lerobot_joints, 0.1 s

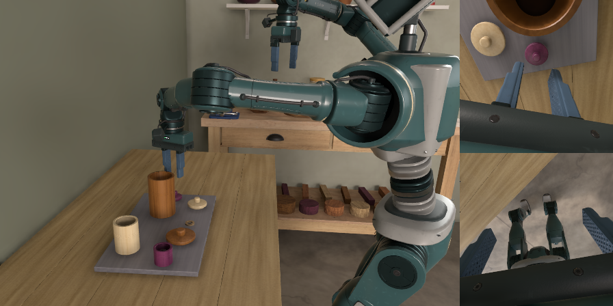R joints 129 27 -96 92 -55 101 -114, 406 -93 1257, 0 0 -100, 0 -100 0, 110. L joints 100 44 -112 79 -80 77 -50, 540 286 980, -1 0 -100, 99 12 -1, 32. Torso joints 447. Base. Camera -178 1020 1372, 55 -77 -31, -81 -58 1
{"right_j1.pos": 128.6, "right_j2.pos": 27.5, "right_j3.pos": -95.7, "right_j4.pos": 92.1, "right_j5.pos": -55.3, "right_j6.pos": 100.8, "right_j7.pos": -113.6, "right_grip.pos": 100, "left_j1.pos": 99.6, "left_j2.pos": 43.7, "left_j3.pos": -111.9, "left_j4.pos": 79.2, "left_j5.pos": -79.7, "left_j6.pos": 76.7, "left_j7.pos": -50.4, "left_grip.pos": 29, "t1.pos": 446.8, "forward.pos": 0.0, "left.pos": 0.0, "turn_left.pos": 0.0}

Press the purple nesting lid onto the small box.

{"right_j1.pos": 128.6, "right_j2.pos": 27.5, "right_j3.pos": -95.7, "right_j4.pos": 92.2, "right_j5.pos": -55.2, "right_j6.pos": 100.8, "right_j7.pos": -113.6, "right_grip.pos": 100, "left_j1.pos": 97.1, "left_j2.pos": 42.8, "left_j3.pos": -112.5, "left_j4.pos": 78.0, "left_j5.pos": -80.6, "left_j6.pos": 74.1, "left_j7.pos": -44.5, "left_grip.pos": 29, "t1.pos": 446.8, "forward.pos": -0.1, "left.pos": 0.1, "turn_left.pos": 0.0}
